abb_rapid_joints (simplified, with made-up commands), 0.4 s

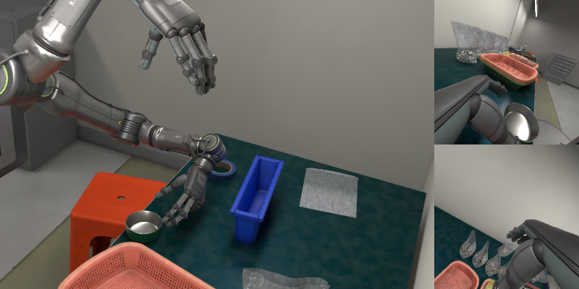R joints 122 9 34 14 -115 25, 706 21 735, 0 0 -100, 100 0 0, 114, tips 18 -13 147, 25 124 148, 5 125 149, -15 125 145, -33 123 122. L joints 11 50 90 -70 92 163, 462 390 90, -53 -56 -63, -72 69 -2, 114, tips 18 13 147, 28 -124 148, 7 -125 149, -12 -48 78, -25 -46 71. Torso joints 660. Camera 1217 -812 1170, -38 77 -51, 87 49 8
T_ROB_R: MoveAbsJ [122.4,9.0,33.9,14.1,-115.3,25.0], v10, fine, tool0;
T_ROB_R: g_MoveTo 114.2;
T_ROB_R: Set_thumb [17.7,-12.6,147.0];
T_ROB_R: Set_index [25.1,124.1,148.4];
T_ROB_R: Set_middle [4.7,124.6,149.1];
T_ROB_R: Set_ring [-14.9,125.1,144.7];
T_ROB_R: Set_little [-33.4,122.9,122.4];
T_ROB_L: MoveAbsJ [10.8,50.0,90.0,-69.6,91.6,163.4], v10, fine, tool0;
T_ROB_L: g_MoveTo 114.2;
T_ROB_L: Set_thumb [18.0,12.7,147.0];
T_ROB_L: Set_index [28.3,-124.0,148.2];
T_ROB_L: Set_middle [7.2,-124.7,149.3];
T_ROB_L: Set_ring [-12.0,-47.6,78.4];
T_ROB_L: Set_little [-25.3,-46.1,70.7];
Set_torso [660.4];

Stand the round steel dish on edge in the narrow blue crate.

T_ROB_L: MoveAbsJ [10.7,48.5,87.0,-68.1,92.6,165.5], v30, fine, tool0;
T_ROB_L: g_MoveTo 113.8;
T_ROB_L: Set_thumb [18.0,12.9,147.1];
T_ROB_L: Set_index [28.4,-124.0,148.2];
T_ROB_L: Set_middle [7.1,-124.3,148.8];
T_ROB_L: Set_ring [-11.5,-47.4,78.7];
T_ROB_L: Set_little [-24.6,-46.5,70.5];
